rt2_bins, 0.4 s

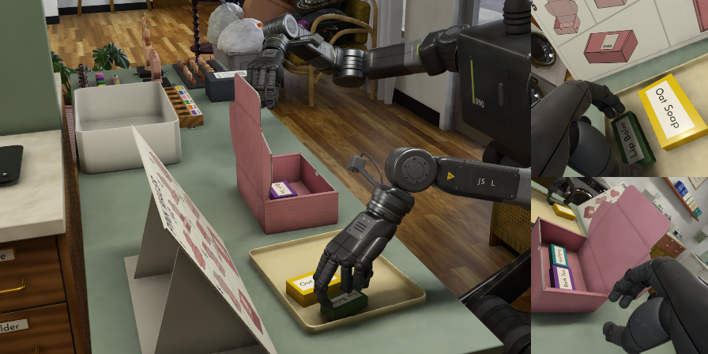R 574 -204 171, 20 31 -93, 50 78 37, 25, tips 15 27 124, 24 66 126, 6 67 125, -10 40 67, -21 39 59. L 634 425 41, 2 -7 -100, -95 -32 0, 67, tips 15 -5 124, 24 -86 125, 6 -88 125, -10 -40 66, -21 -39 59. Base. Camera 996 1284 636, -24 -89 -39, -96 28 -3

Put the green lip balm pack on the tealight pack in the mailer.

0 128 128 128 128 128 128 188 128 128 128 128 128 128 128 128 128 128 128 128 128 128 128 128 128 113 128 128 128 115 128 123 128 128 131 128 128 128 128 128 128 125 128 127 127 128 128 128
